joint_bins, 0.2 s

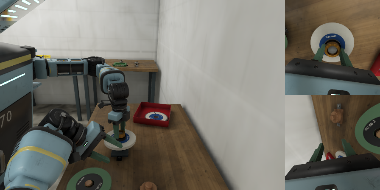R joints 76 36 -79 133 24 -89 -15, 439 -78 166, 74 19 -65, -62 -17 -76, 59. L joints 98 33 -96 101 -94 83 -139, 451 136 101, 0 0 -100, 46 89 0, 45. Torso joints 506. Camera 499 -568 572, 7 93 -37, 100 -6 3

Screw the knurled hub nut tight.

128 128 128 128 128 127 128 136 130 128 127 129 129 127 129 130 128
